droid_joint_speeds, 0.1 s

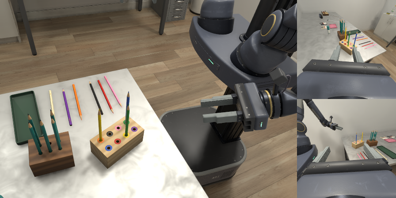R joints 23 34 1 107 62 81 34, 437 -126 256, 8 99 -7, 100 -8 2, 110. L joints 62 16 4 124 87 58 24, 416 392 217, 89 -33 -32, -36 -93 -2, 38. Torso joints 538. Camera 711 698 628, -29 -64 -71, -94 31 11

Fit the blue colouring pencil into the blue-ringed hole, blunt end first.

[0.00, 0.00, 0.00, 0.00, 0.00, 0.00, 0.00, 0.00, -0.51, 0.24, 0.14, -0.48, -0.65, -0.47, 0.64, 0.86, 0.000]
